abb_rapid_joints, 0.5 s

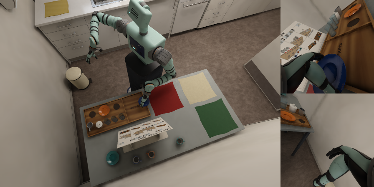R joints 30 84 -34 134 73 -81 87, 398 -294 1061, 0 1 -100, 100 0 0, 72, tips 13 -3 105, 18 81 105, 3 82 106. L joints -25 13 -4 138 22 -94 58, 272 305 897, 0 0 -100, -90 -43 0, 81, tips 15 20 98, 18 -96 99, 4 -91 104. Torso joints 354. Base. Camera 558 609 2066, -25 -31 -92, -75 66 -2
T_ROB_R: MoveAbsJ [30.4,83.7,-34.2,134.3,72.9,-80.6,86.5], vmax, fine, tool0;
T_ROB_R: g_MoveTo 71.9;
T_ROB_R: Set_thumb [12.9,-3.1,104.7];
T_ROB_R: Set_index [17.9,81.3,105.3];
T_ROB_R: Set_middle [3.3,81.6,105.6];
T_ROB_L: MoveAbsJ [-24.9,12.6,-3.6,137.9,21.7,-94.0,58.4], vmax, fine, tool0;
T_ROB_L: g_MoveTo 80.6;
T_ROB_L: Set_thumb [14.7,20.0,98.2];
T_ROB_L: Set_index [18.4,-96.0,99.1];
T_ROB_L: Set_middle [3.8,-91.1,104.1];
Set_torso [353.8];
Set_base [0.0,0.0,0.0];

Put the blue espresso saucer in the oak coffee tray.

T_ROB_R: g_MoveTo 72.1;
T_ROB_R: Set_thumb [13.0,-3.0,104.7];
T_ROB_R: Set_index [17.9,81.4,105.3];
T_ROB_R: Set_middle [3.4,81.7,105.6];
T_ROB_L: MoveAbsJ [-16.2,12.8,-13.6,134.4,19.7,-100.5,64.6], vmax, fine, tool0;
T_ROB_L: Set_thumb [10.7,16.0,99.2];
T_ROB_L: Set_index [16.6,-82.8,103.2];
T_ROB_L: Set_middle [5.2,-79.4,106.1];
Set_base [-0.1,0.0,0.0];
